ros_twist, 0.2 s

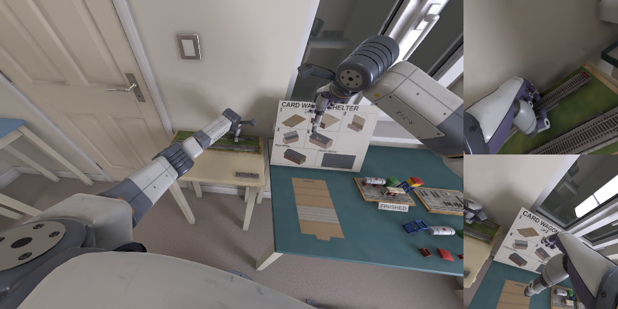R 616 -103 308, 0 0 -100, 100 0 0, 96, tips 15 -12 123, 21 106 124, 4 106 125, -13 107 122, -28 104 102. L 768 201 9, -3 -4 -100, -98 -18 4, 11, tips 18 -29 106, 18 -65 108, 6 -45 62, -10 -42 56, -22 -41 51. Camera 125 24 608, 64 21 -74, 31 -95 0

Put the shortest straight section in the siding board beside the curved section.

right_twist: {linear: {x: 0.000, y: 0.000, z: 0.000}, angular: {x: 0.00, y: 0.00, z: 0.00}}
right_gripper: {position: 0.096}
right_thumb: {thumb_x: 0.000, thumb_y: 0.000, thumb_z: 0.000}
right_index: {index_x: 0.000, index_y: 0.000, index_z: 0.000}
right_middle: {middle_x: 0.000, middle_y: 0.000, middle_z: 0.000}
right_ring: {ring_x: 0.000, ring_y: 0.000, ring_z: 0.000}
right_little: {little_x: 0.000, little_y: 0.000, little_z: 0.000}
left_twist: {linear: {x: 0.000, y: 0.001, z: 0.002}, angular: {x: 0.00, y: 0.00, z: 0.00}}
left_gripper: {position: 0.000}
left_thumb: {thumb_x: -0.004, thumb_y: 0.028, thumb_z: 0.014}
left_index: {index_x: -0.003, index_y: -0.031, index_z: 0.017}
left_middle: {middle_x: 0.000, middle_y: 0.000, middle_z: 0.000}
left_ring: {ring_x: 0.000, ring_y: 0.000, ring_z: 0.000}
left_little: {little_x: 0.000, little_y: 0.000, little_z: 0.000}
